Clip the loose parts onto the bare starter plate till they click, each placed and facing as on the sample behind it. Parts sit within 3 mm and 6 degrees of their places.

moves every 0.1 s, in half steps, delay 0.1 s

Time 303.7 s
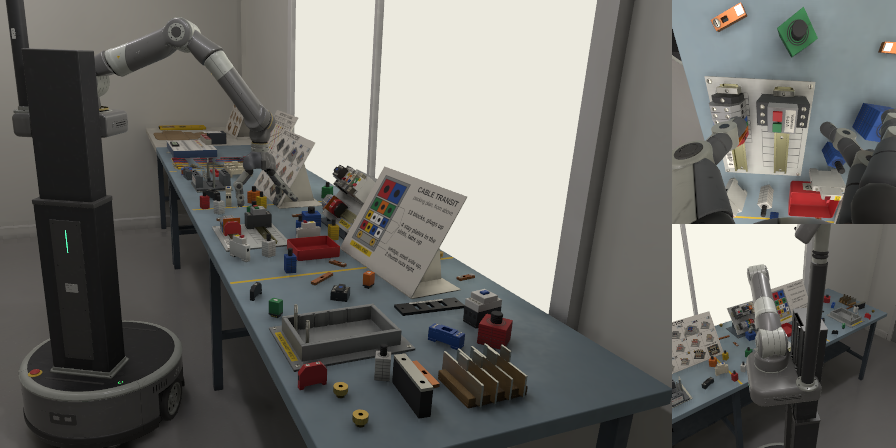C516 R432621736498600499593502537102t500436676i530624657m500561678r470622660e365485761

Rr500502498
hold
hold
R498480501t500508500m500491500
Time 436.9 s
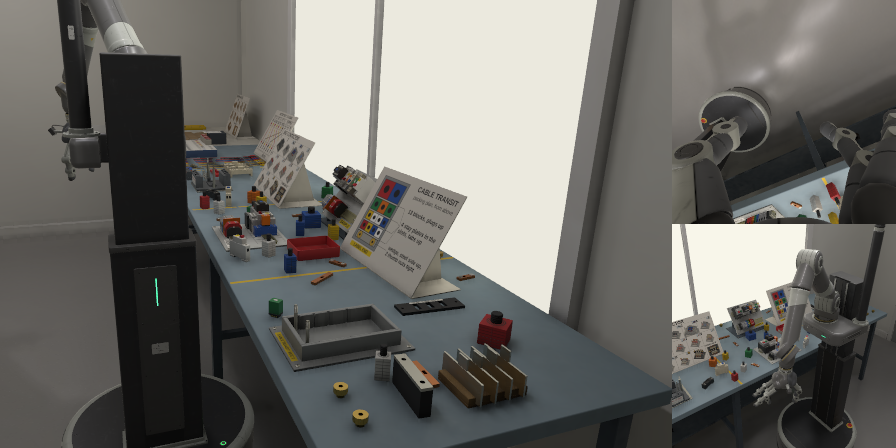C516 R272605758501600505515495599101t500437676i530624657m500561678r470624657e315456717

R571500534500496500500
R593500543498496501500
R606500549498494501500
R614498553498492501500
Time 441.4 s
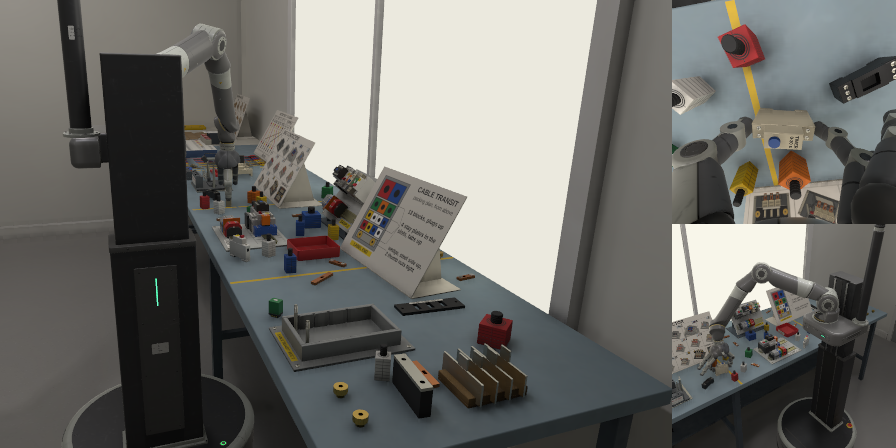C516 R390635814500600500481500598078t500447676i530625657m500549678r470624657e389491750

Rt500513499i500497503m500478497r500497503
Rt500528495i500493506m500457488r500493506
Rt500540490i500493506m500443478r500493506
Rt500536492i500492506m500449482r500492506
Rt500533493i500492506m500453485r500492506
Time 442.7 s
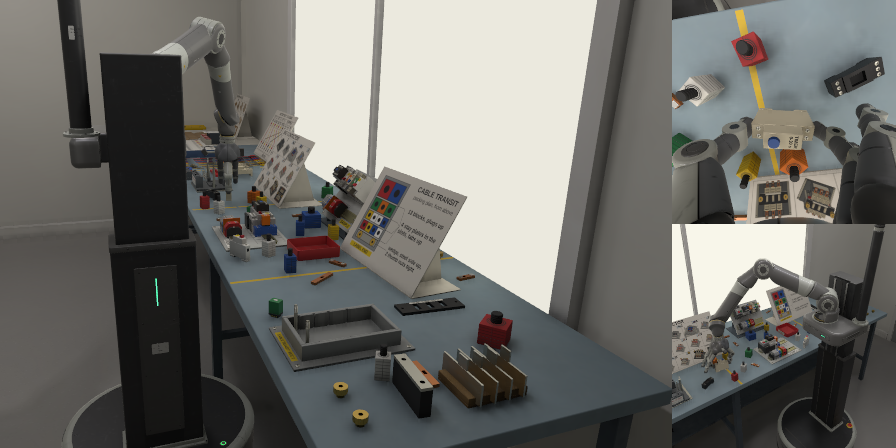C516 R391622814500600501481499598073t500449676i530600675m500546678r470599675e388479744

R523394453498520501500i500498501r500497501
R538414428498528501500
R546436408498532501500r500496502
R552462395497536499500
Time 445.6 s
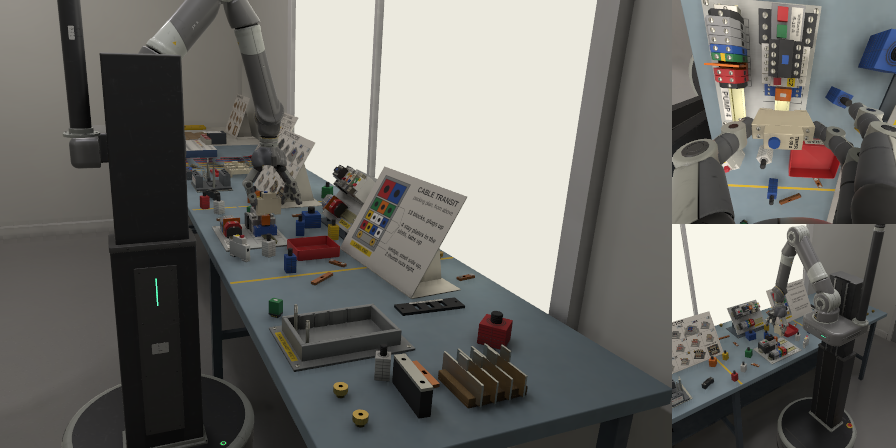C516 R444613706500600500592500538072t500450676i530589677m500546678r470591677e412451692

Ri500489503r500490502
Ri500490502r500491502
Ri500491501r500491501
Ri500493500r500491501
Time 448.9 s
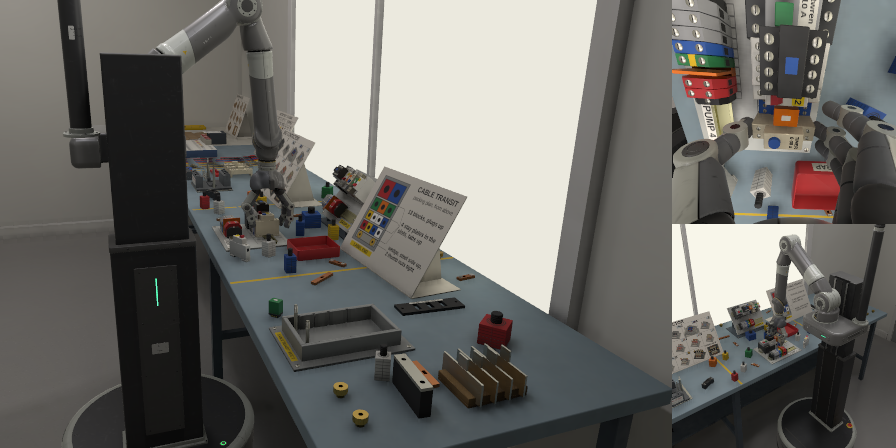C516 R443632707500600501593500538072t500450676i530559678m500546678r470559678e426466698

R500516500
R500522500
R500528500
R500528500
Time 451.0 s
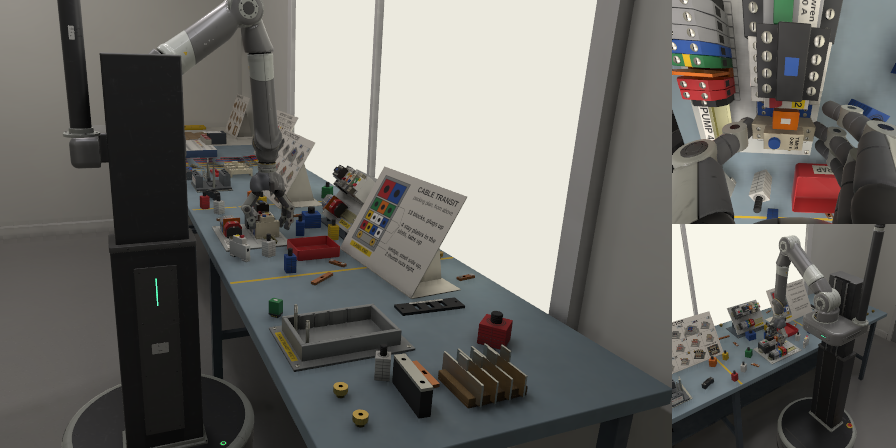C516 R443633707500600501593500538073t500450675i530559678m500546677r470559678e426467699

Rt500474498
Rt500487499m500522499
Rt500502500m500503499
Rt500510501m500494500
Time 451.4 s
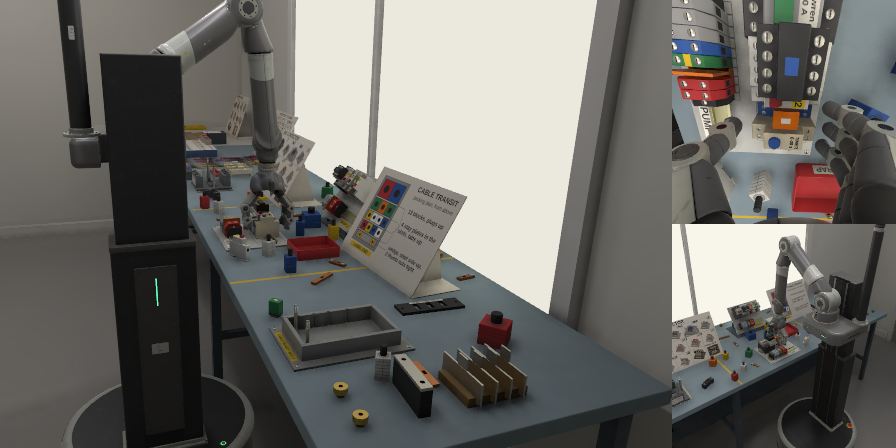C516 R443633707500600501593500538116t500429674i530559678m500568677r470559678e426467699

Rm500491501
hold
hold
R500480500
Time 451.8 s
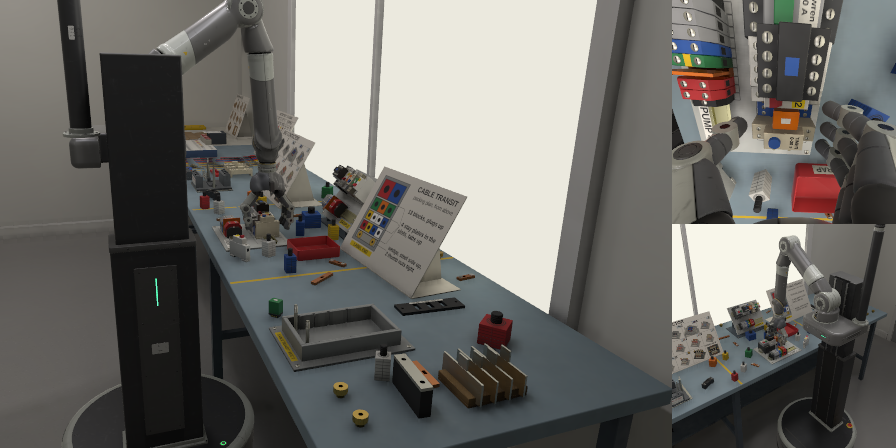C516 R443633707500600501593500538098t500438675i530559678m500560678r470559678e426467699

R498458501m500499500
R498454501
R497460499
R500478500
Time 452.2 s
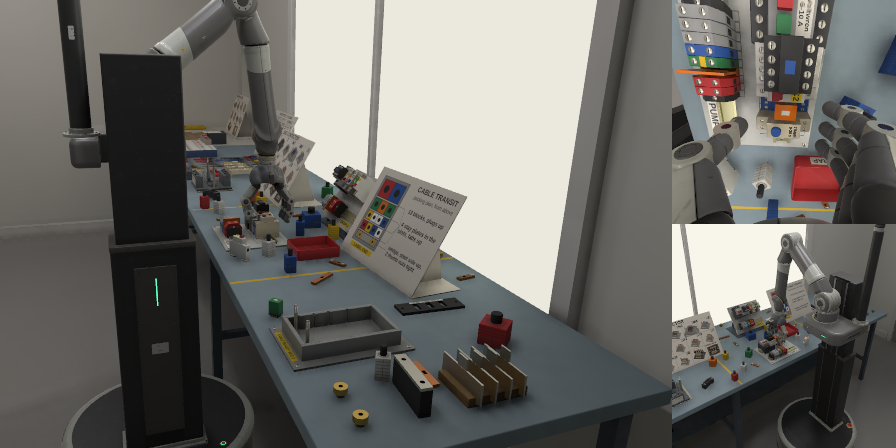C516 R443625707500600501592499538097t500438675i530559678m500559678r470559678e420459696

hold
R500500500
hold
hold
hold
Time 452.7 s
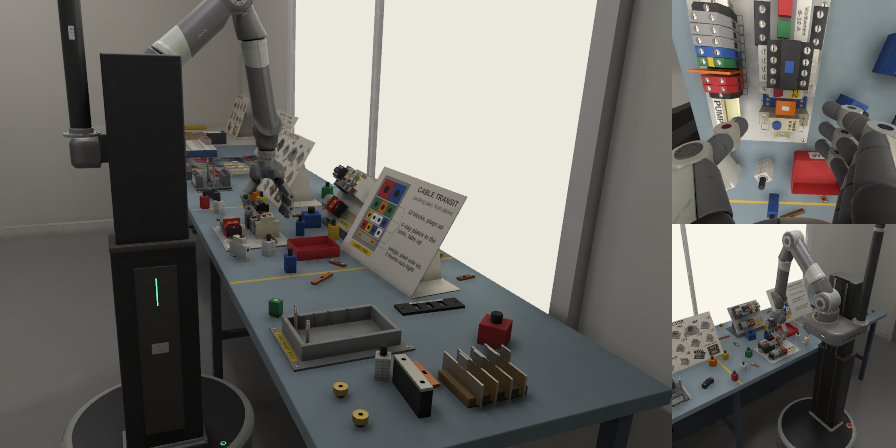C516 R443623707500600501593500538097t500438675i530559678m500559678r470559678e420459696

R501480502i500558485r500557485
R496460508500502500500i500556487r500555487
R479454534500506500500i500550480r500550480
R461460563500512500500i500521486r500522486
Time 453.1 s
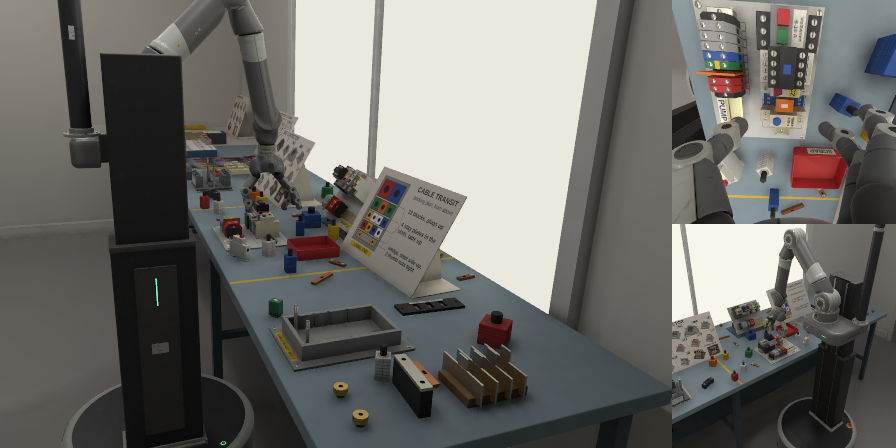C516 R441616710500600501593500536097t500439675i530614666m500559678r470613666e413453697

R450476590500518500500i500511491r500512491
R442492603498522501500
R440500607498524501500
R440502607500526500500
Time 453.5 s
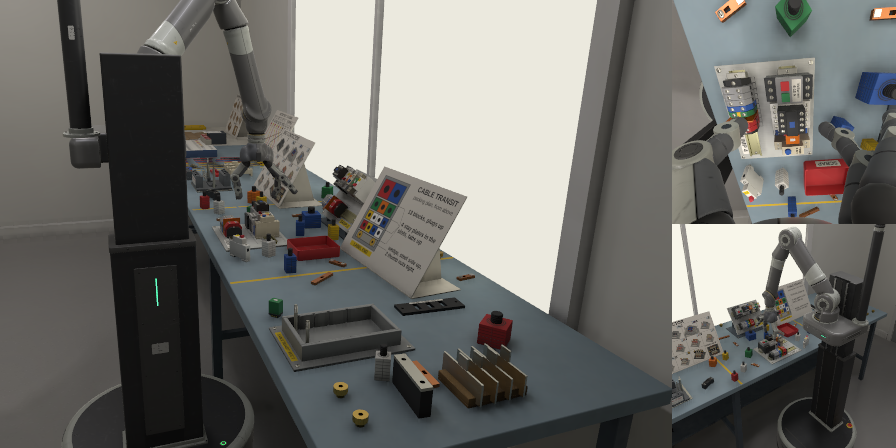C516 R427613735500600500599500517097t500438675i530624657m500559678r470624657e399452711

R438500605500528500500
R440500607500528500500e440514558
R440500607500530500500e440516553
R440500607502532499500e432520553
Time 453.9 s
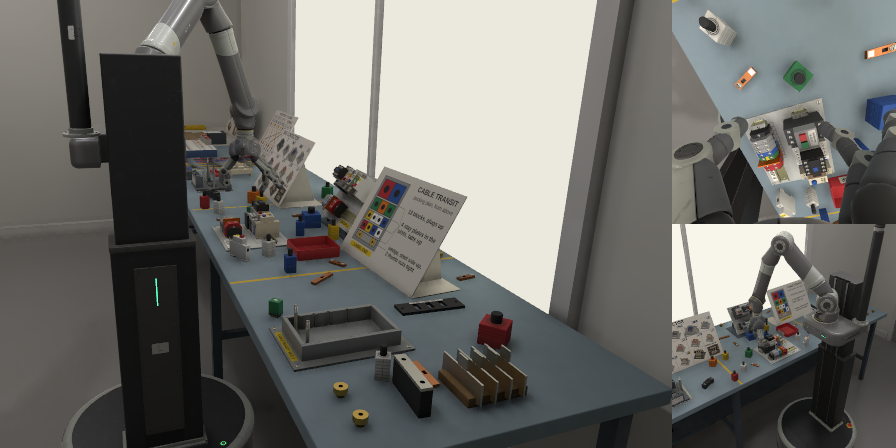C516 R415613756500600499600500497097t500438675i530625657m500559678r470624657e385455725

R438500605503532501500e431522552
R438500605501534502500e432528549
R440500607500534500500e431532545
R440500607502532499500
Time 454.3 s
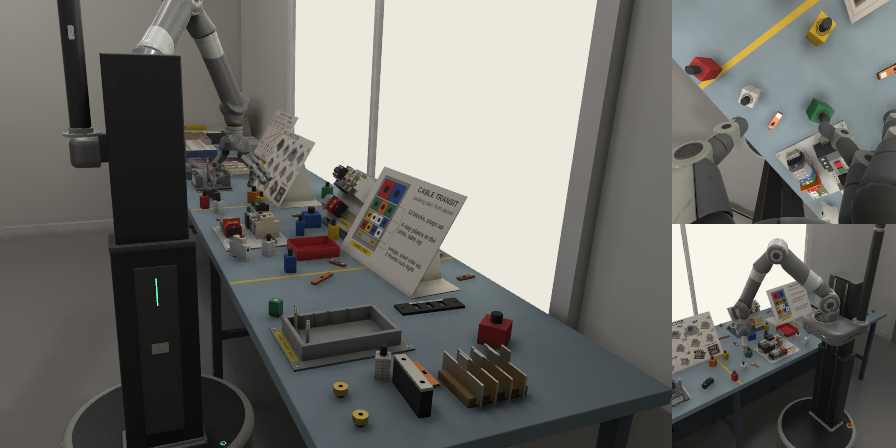C516 R401613780500600500596500471097t500438675i530625657m500559678r470624657e369462737

R440500604502532499500
R438500605500532500500
R440500607500530500500
R440500607503528501500
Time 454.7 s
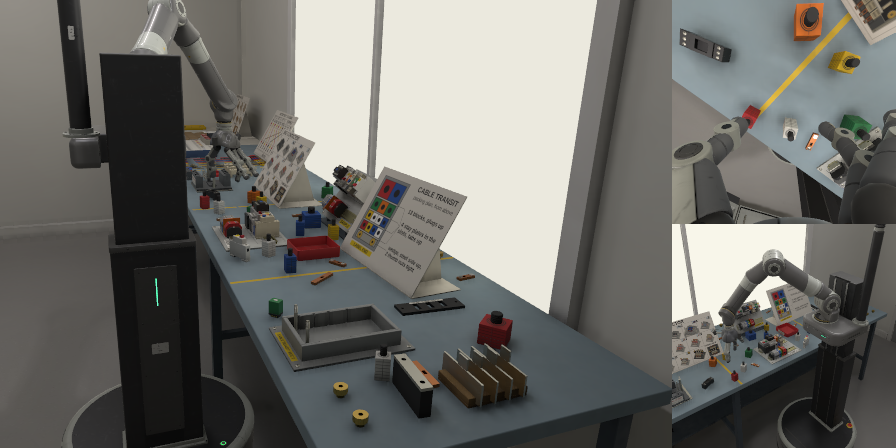C516 R386613806500600499584499446097t500438675i530625657m500559678r470624657e354472746

R441500605503526501500
R443502604502526499500
R440512604502524499500
R444526596501520502500
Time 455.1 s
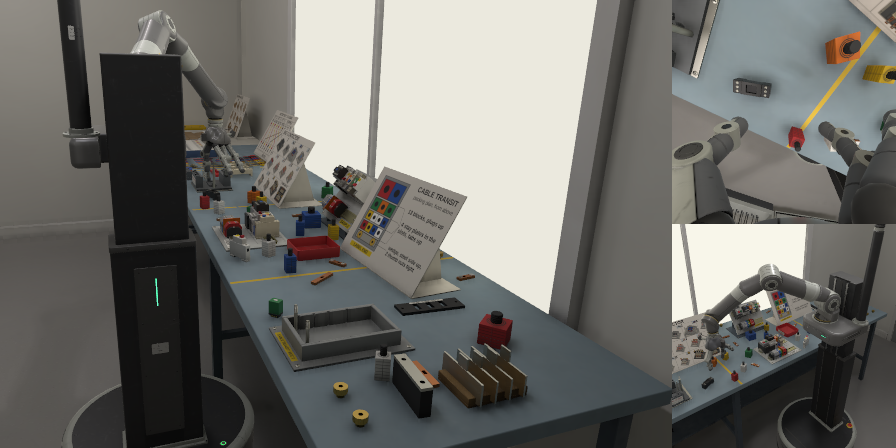C516 R374614827501600499573499432097t500438675i530625657m500559678r470624657e344487753

R461554570501514502500
R479576543503508501500
R491570518
R501548504
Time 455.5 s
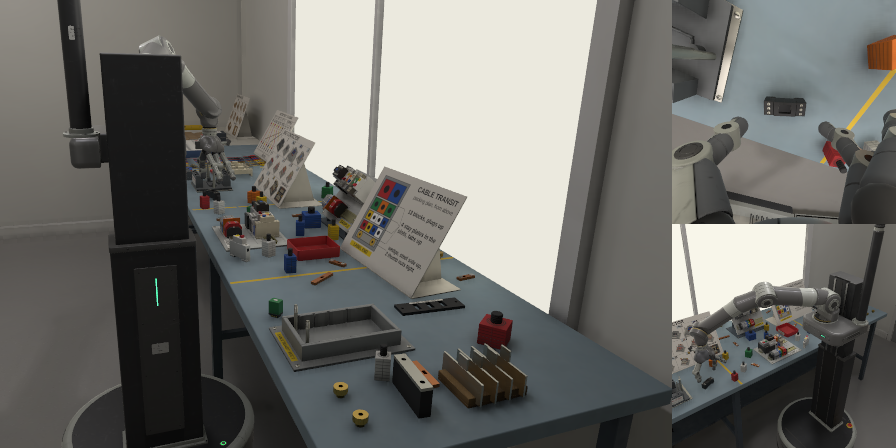C516 R368628838500600499568499426097t500438675i530625657m500559678r470624657e343505759

R504522499
R503506498
hold
hold
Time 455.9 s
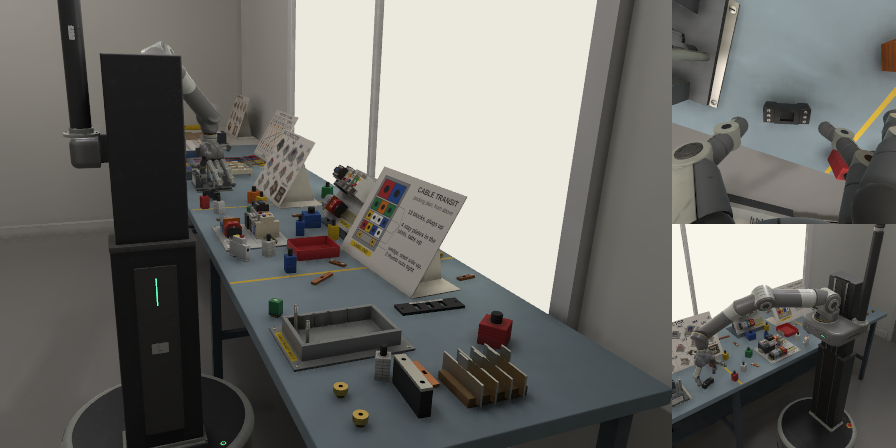C516 R368631838500600500568500426097t500438675i530625657m500559678r470624657e344506760

hold
R506520498
R511538498
R511544498
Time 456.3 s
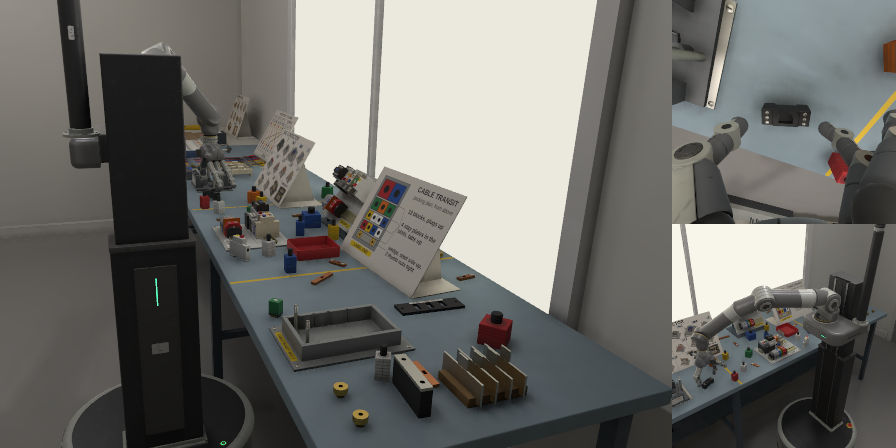C516 R369635837500600500568500426097t500438675i530625657m500559678r470624657e345509760

R506538501
R502522499
hold
R500500500
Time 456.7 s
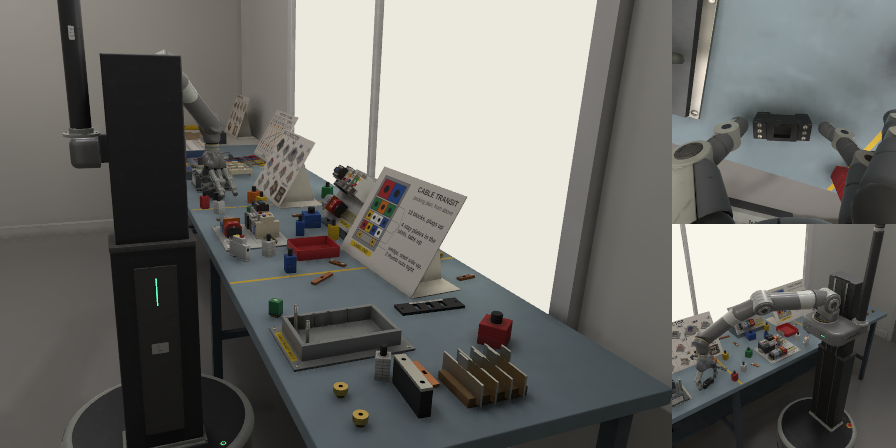C516 R370640837500600500568500427097t500438675i530625657m500559678r470624657e346513761

hold
hold
hold
Rt500504500m500496500
Rt500512500m500488500
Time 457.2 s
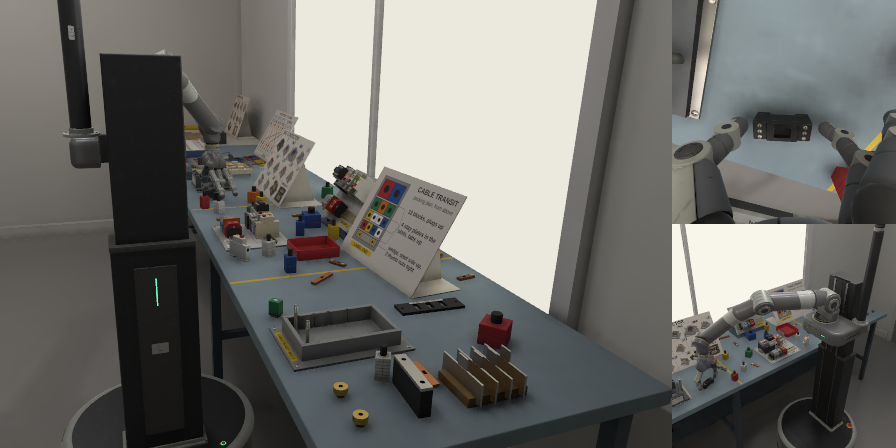C516 R370641837500600500568500427096t500439675i530625657m500558678r470624657e346513761

Rm500488500
Rt500509500m500489500
Rm500495500
Rt500504500m500496500
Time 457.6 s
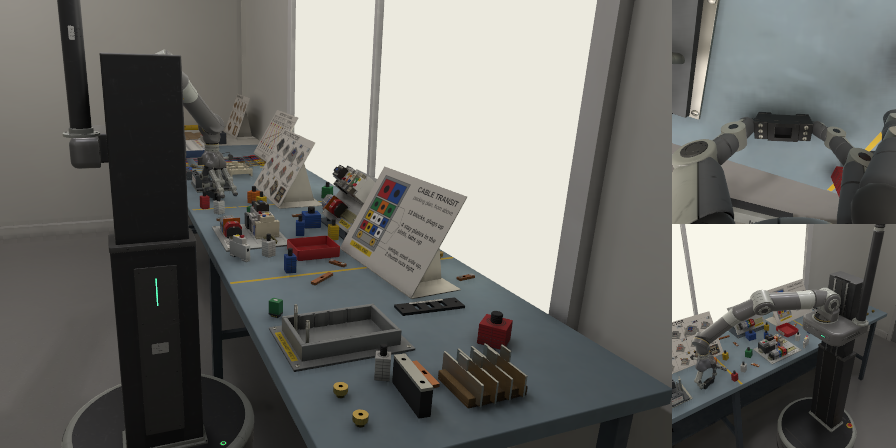C516 R370641837500600500568500427073t500449675i530625657m500546678r470624657e346513761

Rt500513499i500497503m500479497r500497503
Rt500528495i500494505m500458488r500493506
Rt500538490i500493506m500444478
Rt500534492i500492506m500451482r500492506
Rt500531493i500492506m500455485r500492506
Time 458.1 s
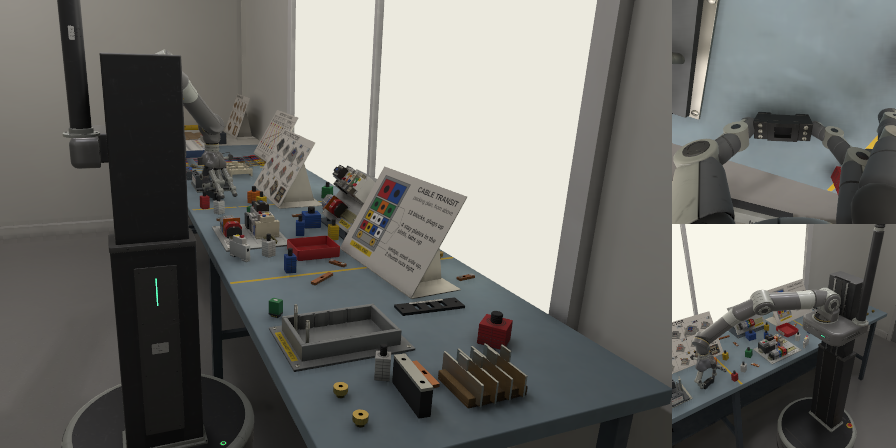C516 R370641837500600500568500427069t500452675i530619662m500544678r470618662e346513761

Rt500527495i500492506m500460488r500492506
Rt500524496i500492505m500464490r500492505
R500496500t500521497i500492505m500468492r500492505
R500478500t500520497i500492505m500470493r500492505
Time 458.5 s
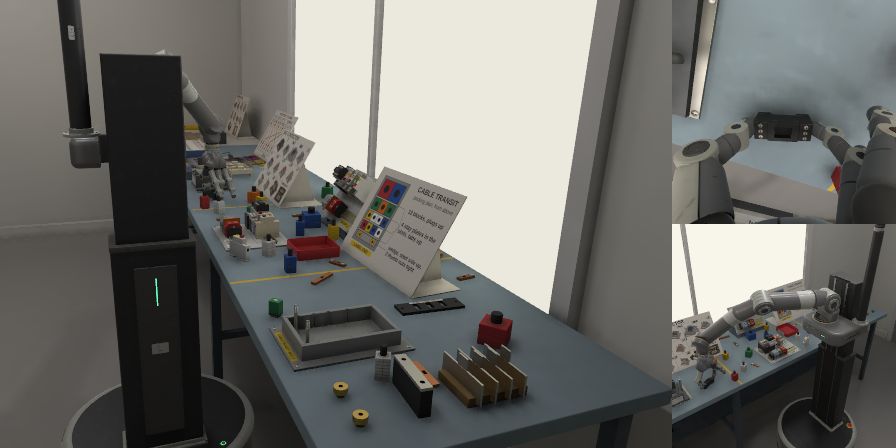C516 R370641837500600500568500427069t500451675i530609669m500544678r470608669e346513761

R500454500i500492505r500492505
R500424500t500520497i500492504r500493503
R499402498
R505388489500504500500i500495502r500497501e496414476
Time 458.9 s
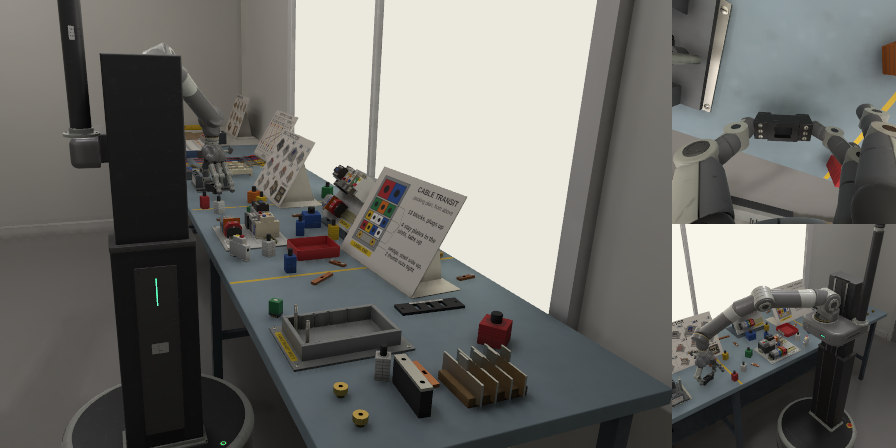C516 R370628837500600500568500426069t500451676i530599674m500544678r470599675e344501758

R514390474500510500500i500496502r500497502e497410471
R533422441497518499500e498414465
R547460410497526499500e501422463
R557484396498532501500
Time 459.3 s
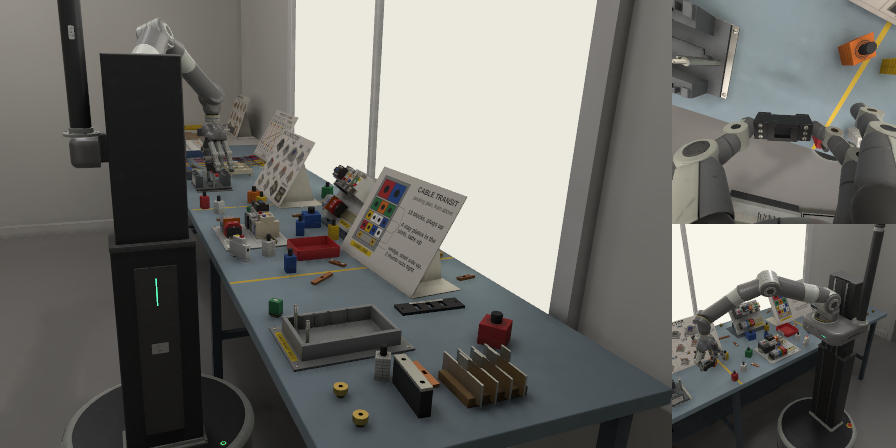C516 R375608828500600500560500420069t500451676i530595676m500544678r470596676e344482751

R559496392498536501500
R561500391497538499500
R559500392499542498500
R558500390499544498500t500526495i500501500m500462489r500501499
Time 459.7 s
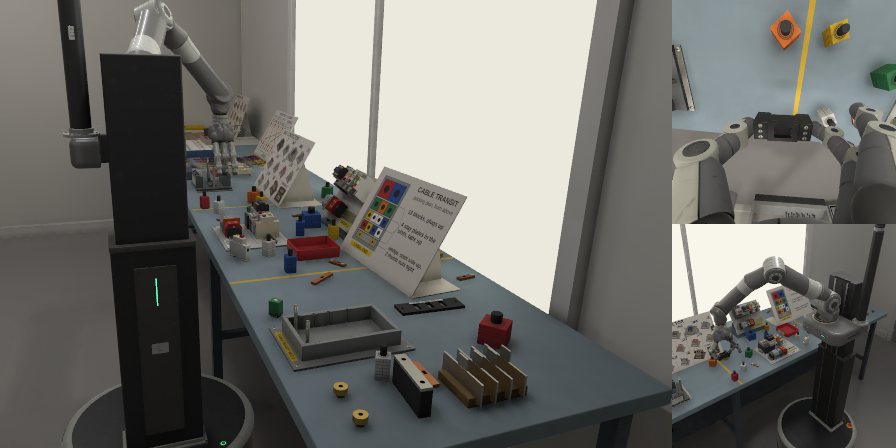C516 R388607804500600501535501406070t500451676i530594677m500544678r470595677e347470743

R558500390498546501500t500538490i500501499m500447479
R559500392498548501500t500541488m500443476r500500499
R560500393497550499500m500442475
R559500392497550499500r500499500
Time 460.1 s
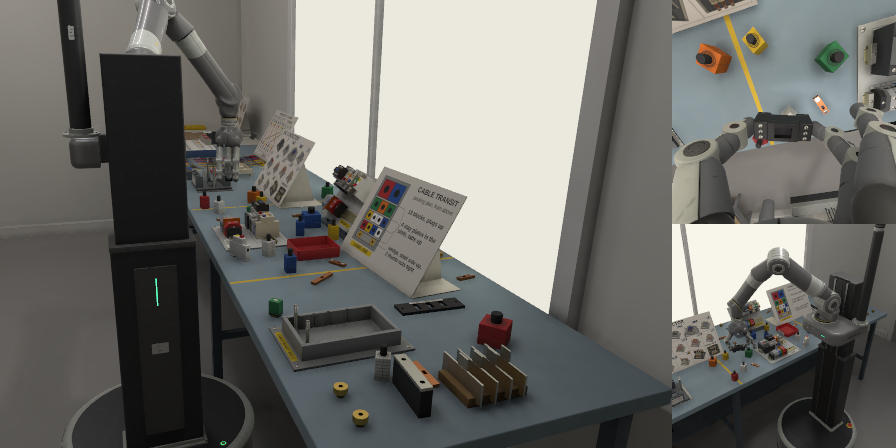C516 R401607779500600501498501400069t500452676i530595676m500544678r470595676e352463738

R559500392498550501500
R559500392498550501500t500537490i500499501m500447480e542480483
R559500392499550498500t500532492m500453484e545484484
R558500393499548498500t500527494m500460488e546488486
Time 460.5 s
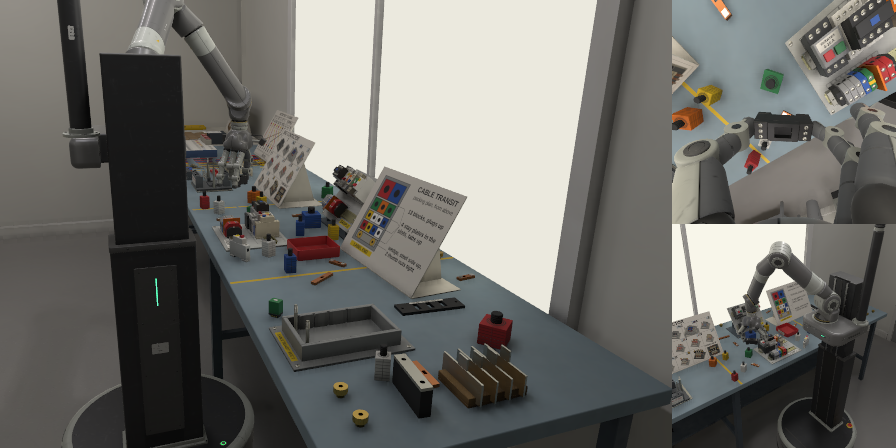C516 R415608755500600501460501408069t500452676i530595676m500544678r470595676e361458734

R557498391498548501500t500523496m500464491
R559500392498546501500t500521496m500467492
R559500392497544499500m500468492
R559500392497542499500t500524495m500463490
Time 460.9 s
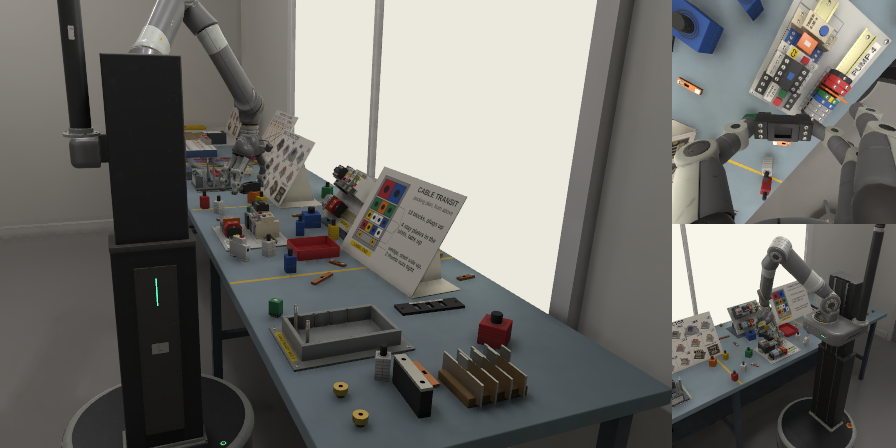C516 R428608731500600501430500429069t500452676i530594677m500544678r470595676e373457731

R559500392500538500500t500533492i500501499m500451483r500501500
R559502392500534500500t500539489m500443477e576504477
R555510397499532498500t500540488m500442475e577512479
R542546423499524498500r500499500e583538494
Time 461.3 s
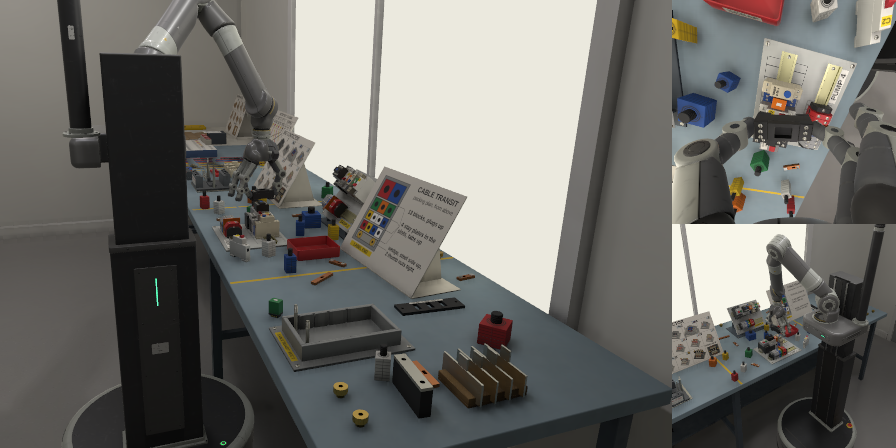C516 R441608707500600501412500452069t500452676i530595676m500544678r470596676e390459727

R527582455500518500500e589564510
R511598488498510501500e574574520
R500596510t500536490i500499501m500448480
R493574514t500530493m500454485r500500501
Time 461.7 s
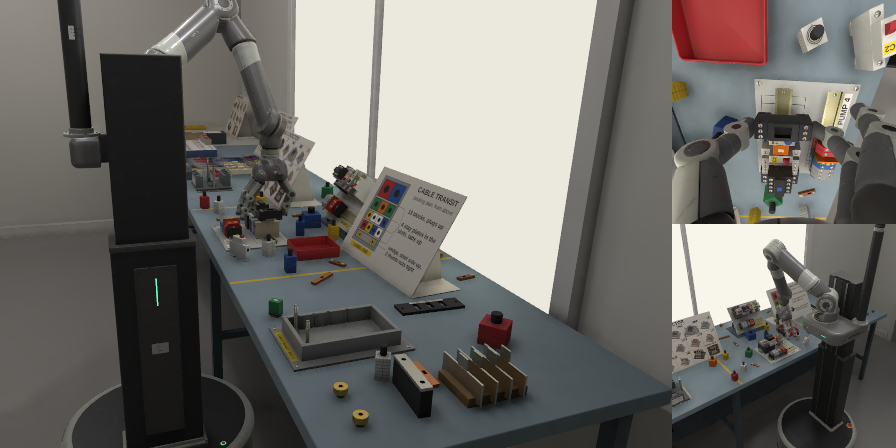C516 R446626698499600500407499463068t500452675i530595676m500544678r470594676e407474730

R493546512t500525495m500461489
R497520507t500522496m500466491
Rt500521496m500468492r500499500
R498500501m500467492
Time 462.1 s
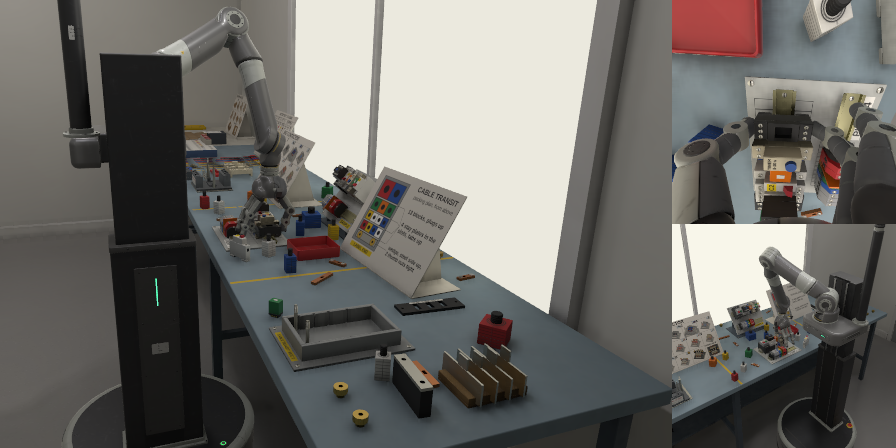C516 R445635700499600500407499463069t500452676i530594677m500544678r470595677e410479732

Rt500526495m500461489
Rt500534491i500501499m500451482r500501499
Rt500540489m500443477
Rt500541488m500442476r500501500
hold
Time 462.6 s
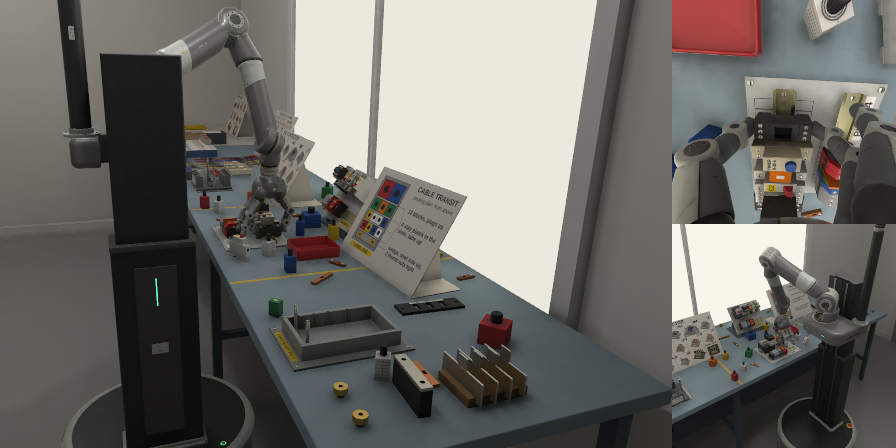C516 R445635700500600500407500462068t500452676i530595676m500544678r470595676e410479732

Rm500442475
R500506500
R500512500499500498500
R498512501t500536490i500499501m500448480r500499500
R498512501t500531493m500455485
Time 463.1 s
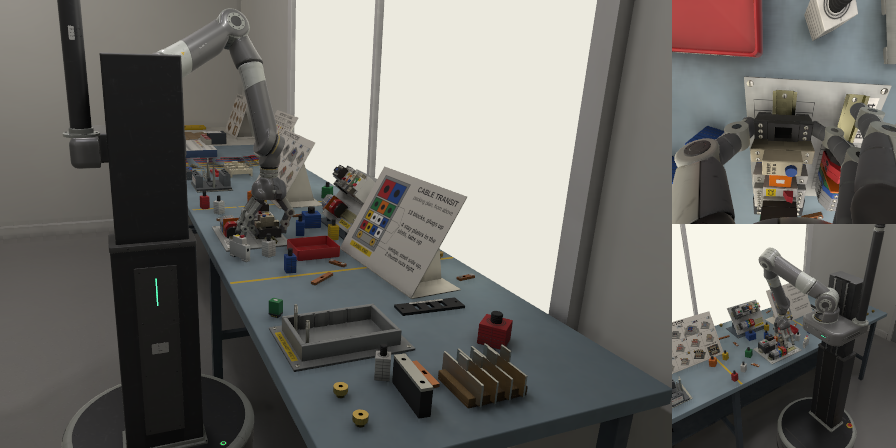C516 R445637701500600500407500462068t500452676i530595676m500544678r470595676e410481733

R498512501t500525495m500462489
R500512500t500522496m500466491
R499516498t500520497m500469493
R499524498t500519497m500469493
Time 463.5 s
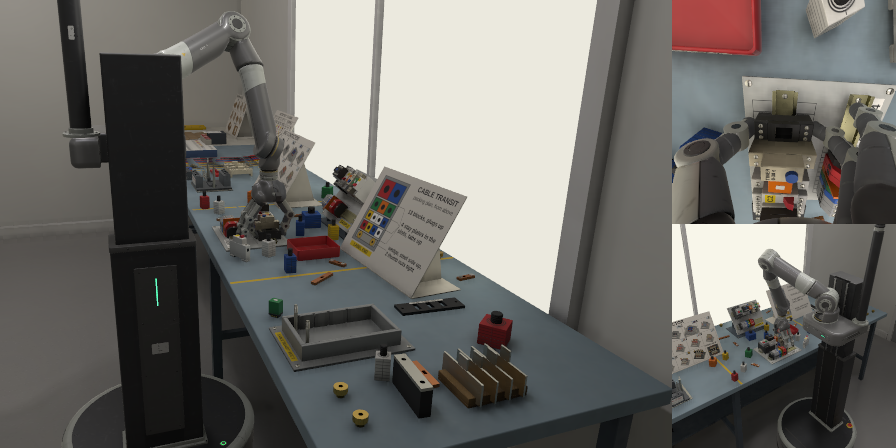C516 R445639701501600500407500462069t500452676i530594677m500545678r470594676e411483733

R500528500t500525495i500501500m500461489r500501500
R499530498t500537490i500501499m500447480
Rt500539489m500443478
Rt500540489
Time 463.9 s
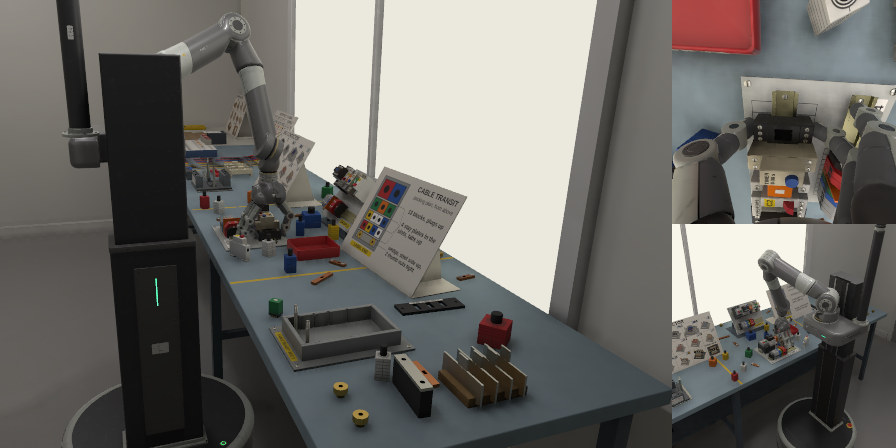C516 R445640701501600500407501463068t500452675i530595676m500544676r470595676e412484734

hold
Rm500443478
R499526498t500535491i500499501m500448482r500499500
R499516498t500532493m500452486
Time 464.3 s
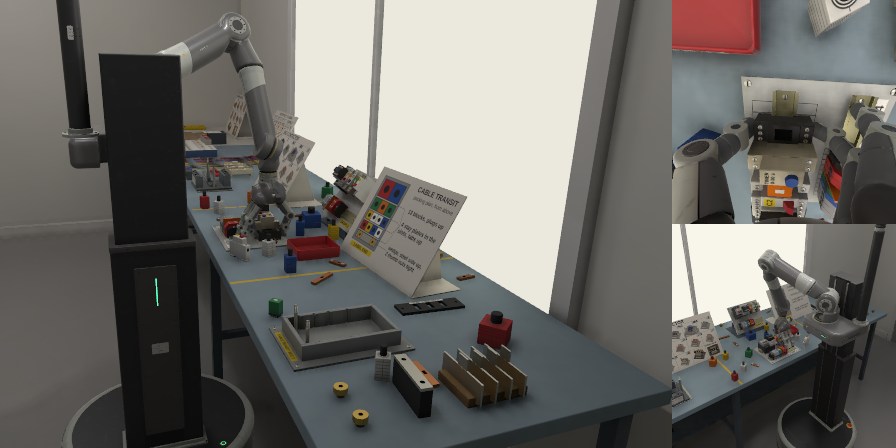C516 R445640701501600500407501462068t500453675i530595676m500544676r470595676e412484734

R499506498t500529494m500456488
R499498498t500527495m500460490
R499494498t500524496m500462491
R499494498t500524496m500464491
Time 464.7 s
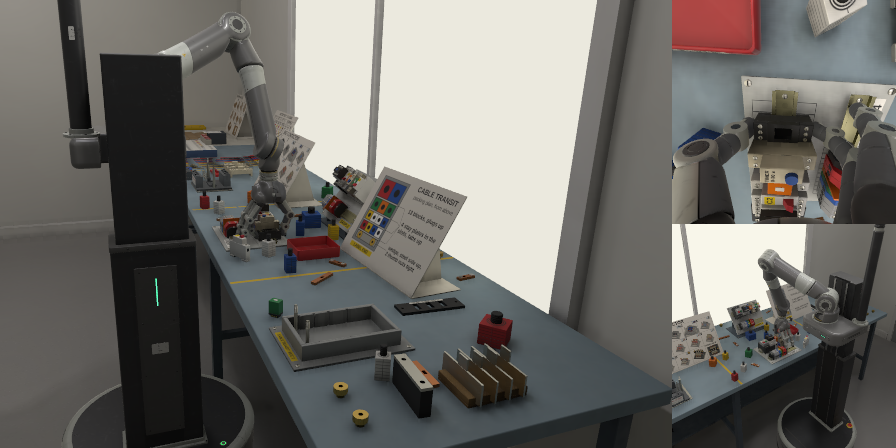C516 R445639701500600500407500462069t500451676i530594677m500544677r470594676e411483733

R500494500t500528494m500460488
Rt500537491i500501499m500450482r500501500
Rt500541488m500444477
Rt500531493m500456486
R500498500t500510499i500500501m500484498r500499500
Rt500499500i500499501m500501500
R500500500t500497500m500502500
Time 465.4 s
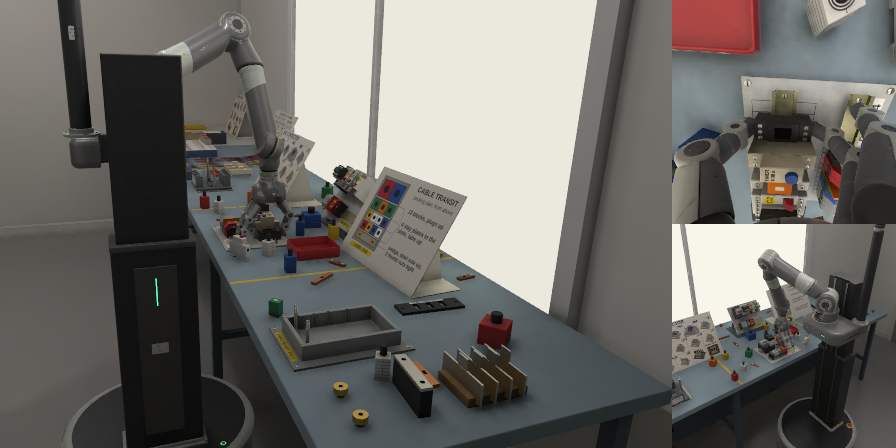C516 R445639701500600500407500463070t500451676i530595676m500544678r470594676e411483734

Ri500499500
hold
hold
Rt500487500i500529482r500531481
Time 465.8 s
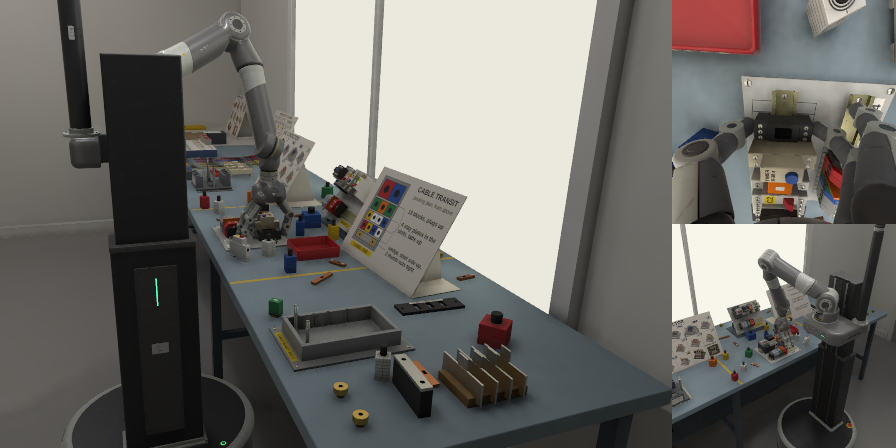C516 R445639701500600500407500463075t500449676i530594677m500547678r470594676e411483734

R500498500t500494500i500531480m500500501
R500484500t500487500i500522485m500497500r500521486e498482489
R499470498i500504497m500503500r500503498
R499466498i500497503m500497500r500497503
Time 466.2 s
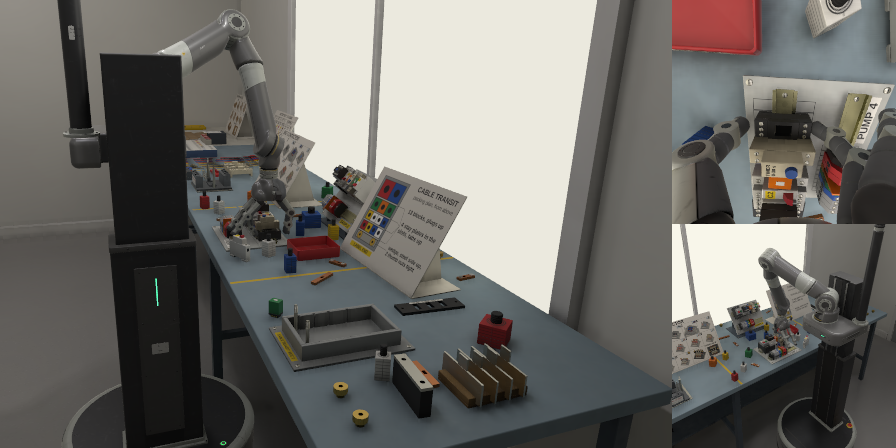C516 R445636701500600500407500462088t500436677i530622659m500547678r470622659e410479732

R500472500t500507499i500503497m500508500r500503497
R501484502
Rr500504496
Ri500503497
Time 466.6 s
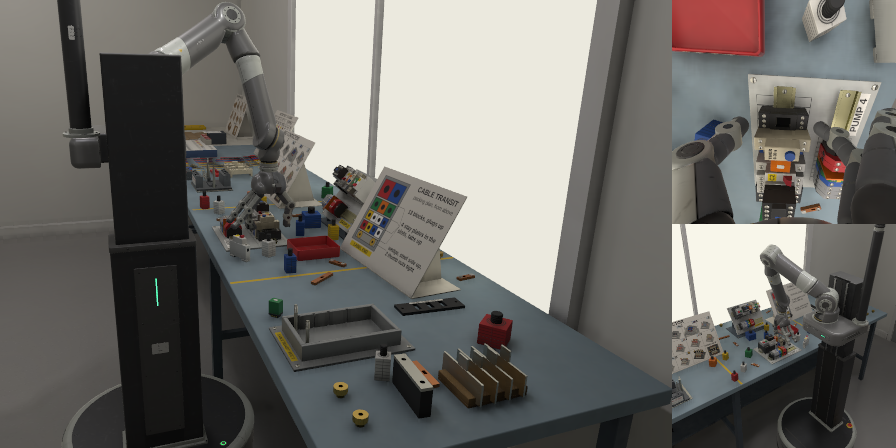C516 R445632701500600500407500462089t500441676i530620661m500554678r470624657e408476731

Ri500503497
Ri500503497
Ri500503497
Ri500506494
hold
R500496500t500505500m500496500
R499478498t500512500m500488500
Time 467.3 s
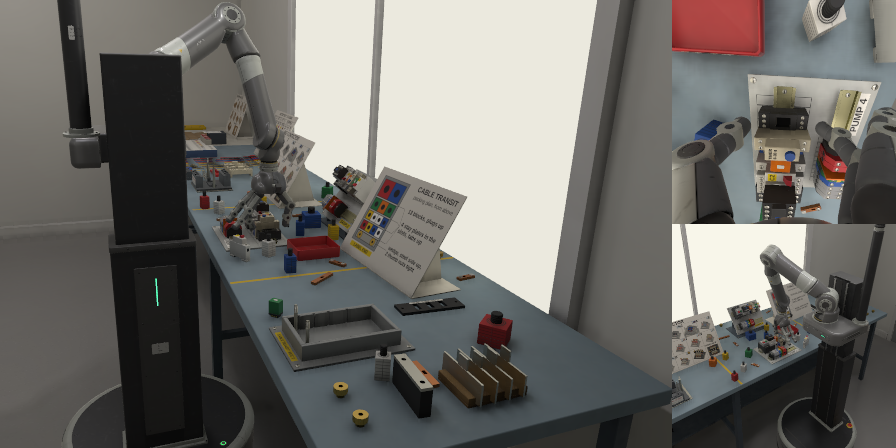C516 R445631701500600500407500462087t500443676i530619662m500554678r470624657e407476731

R498456501t500512500m500488500
R492428513t500512500m500488500
R485412532t500512500m500490500
R470424562t500504500i500505495m500493499r500499501
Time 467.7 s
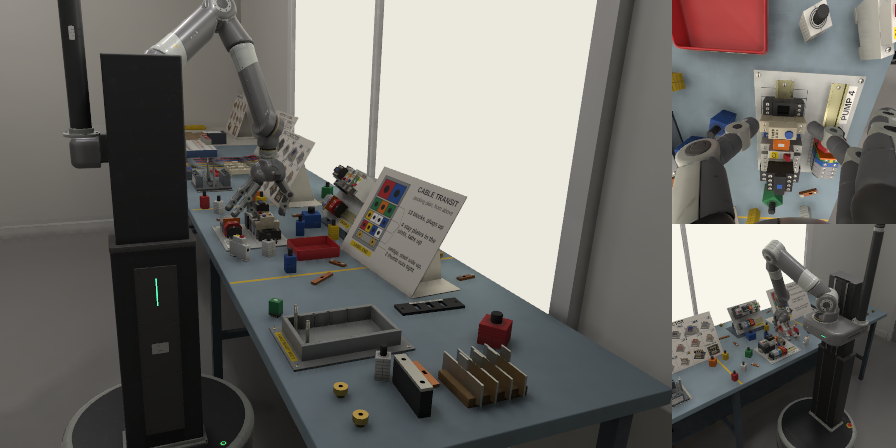C516 R443617704500600500407500462059t500457676i530619662m500540678r470624657e396464730

R457448590t500516497i500503498m500475494r500495504
R452476600t500501500i500506495m500498500r500501500
R454494596t500515497i500503497m500482495r500497502
R466500571t500498501i500504497m500510503r500503498e452504518
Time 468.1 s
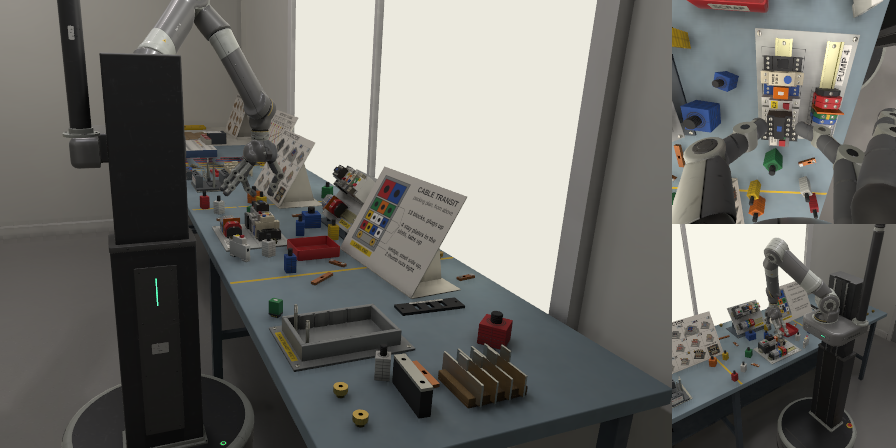C516 R434609724500600500407500463037t500466675i530622659m500526676r470623658e375461735

R478500546
R490502521
R497502507
R498500501
